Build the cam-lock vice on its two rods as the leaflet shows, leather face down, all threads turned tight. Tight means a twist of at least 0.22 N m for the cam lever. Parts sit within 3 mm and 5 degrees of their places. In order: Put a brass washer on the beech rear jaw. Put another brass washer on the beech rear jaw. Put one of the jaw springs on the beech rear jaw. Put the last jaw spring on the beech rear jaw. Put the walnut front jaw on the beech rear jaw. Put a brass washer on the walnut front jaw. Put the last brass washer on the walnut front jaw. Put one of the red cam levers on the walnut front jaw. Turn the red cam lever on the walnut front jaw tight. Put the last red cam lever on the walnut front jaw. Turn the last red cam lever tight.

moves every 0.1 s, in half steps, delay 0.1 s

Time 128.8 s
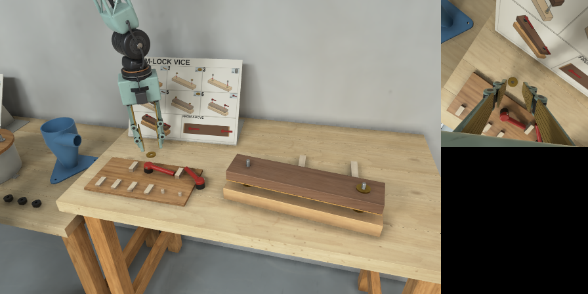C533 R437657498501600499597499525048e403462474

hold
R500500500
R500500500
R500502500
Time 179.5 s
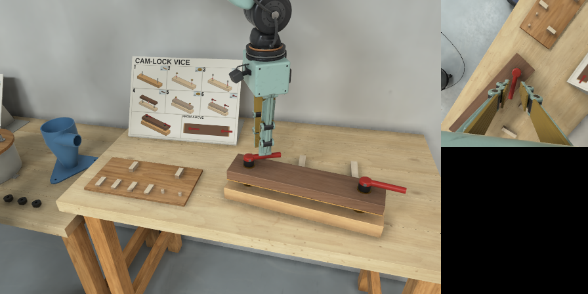C533 R527627444500600500480500598032e434472424

R499534494500520500500
R501542494500516500500
R502532496
R500518500
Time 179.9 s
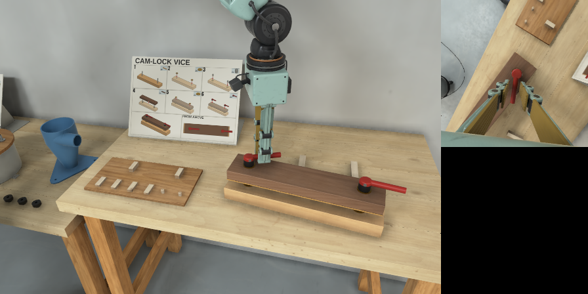C533 R527633444500600500490500599032e436476424

R500512500
hold
R500502500
hold
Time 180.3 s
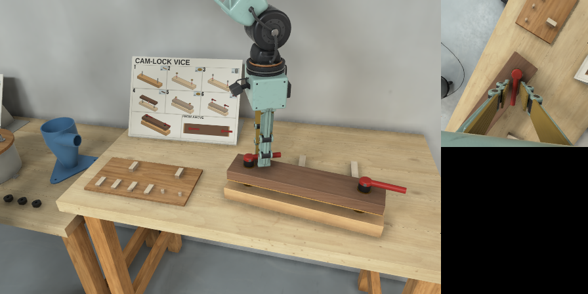C533 R527636444500600500490500599032e437477424

R500500500500500500475
R500500500
hold
hold
hold
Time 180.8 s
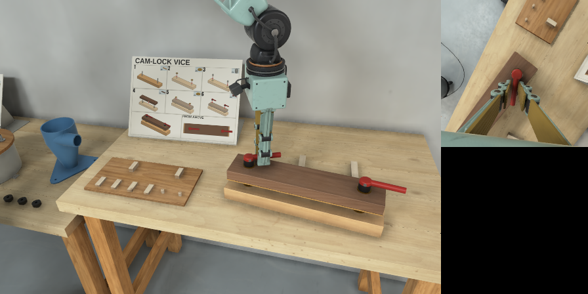C533 R527636444500600500490500599017e437477424

hold
R500500498500508500500
R501500492500520500500
R501500490500530500500
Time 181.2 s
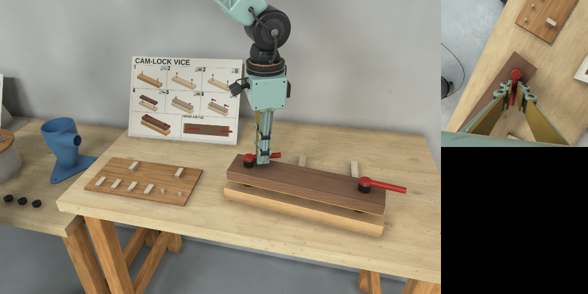C533 R527636444500600500492500600013e437477424

R501500488500534500500
R499500488498534500500
R499500488498534500500
R499500490498530500500
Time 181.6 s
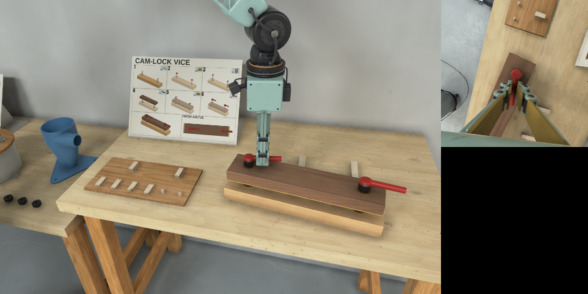C533 R527636442500600501514499599013e437477423

R499500490498528500500
R499500492498524500500
R499500492498520500500
R499500494498514500500
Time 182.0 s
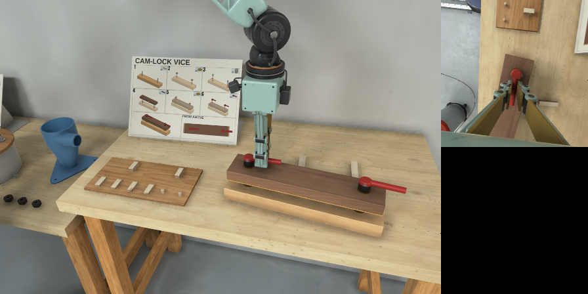C533 R526636440500600500532500595013e437476422

R500500496
hold
hold
R500500500500500500500
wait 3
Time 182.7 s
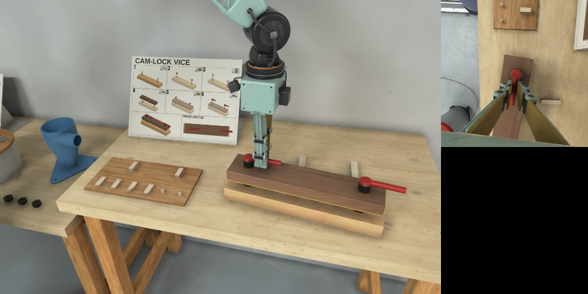C533 R526636439500600500536500593013e437476422

R500500500500500500500
hold
hold
hold
R500500500500500500517
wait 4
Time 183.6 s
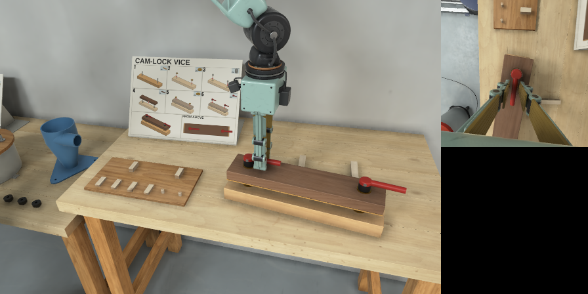C533 R526636439500600500536500593030e437476421

hold
R500478498500504500500
R496450496500506500510
R477414494
R455396491498500500528
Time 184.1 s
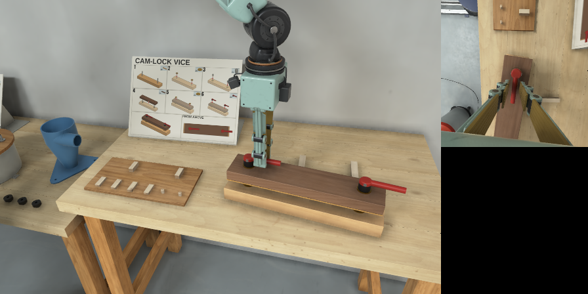C533 R526631439500600500538499592030e435473421

R432390487
R418394487500500502522
R418416485500500504500
R426440486499500506503
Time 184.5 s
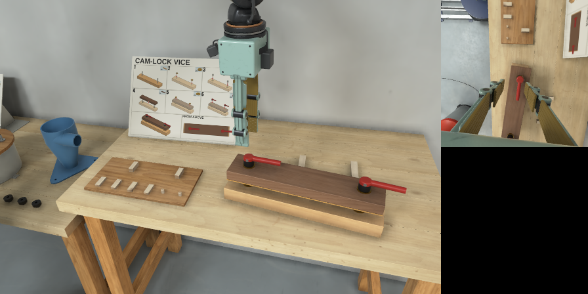C533 R514610437502600500538499592067e421453419

R447476490499500506500
R467500496
R488510497
R496506500
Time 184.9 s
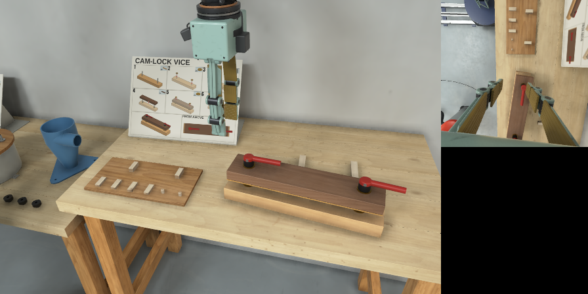C533 R502602435502600500538499592070e411443417

hold
hold
hold
hold
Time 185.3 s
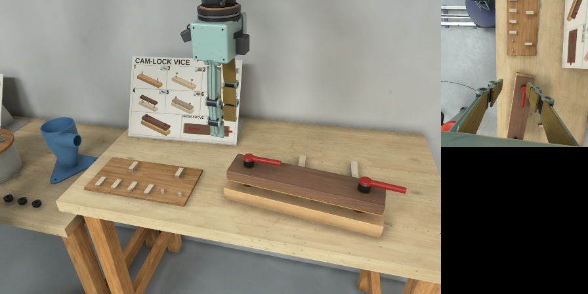C533 R502603435500600500538500592070e412443417

hold
hold
hold
hold
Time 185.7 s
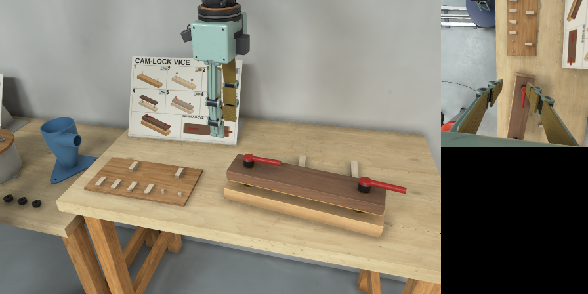C533 R502603435500600500538500592070e412443417

hold
hold
hold
hold
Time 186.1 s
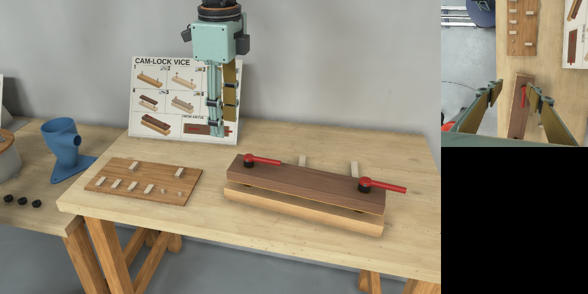C533 R502603435500600500538500592070e412443417

done
